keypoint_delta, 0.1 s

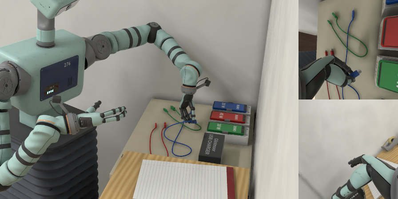R -107 623 1256, 58 -10 81, 80 -5 -59, 81, tips 13 -10 103, 18 89 104, 3 90 105. L 193 883 1666, 32 72 -61, 59 -66 -47, 3, tips 12 -31 104, 17 -46 105, 4 -46 105. Base. Camera 955, 1 43 90, 100 -2 0

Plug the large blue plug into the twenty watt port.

R500500500 L493512477491476477499474472t503476489i499516493m500507496 B500500500
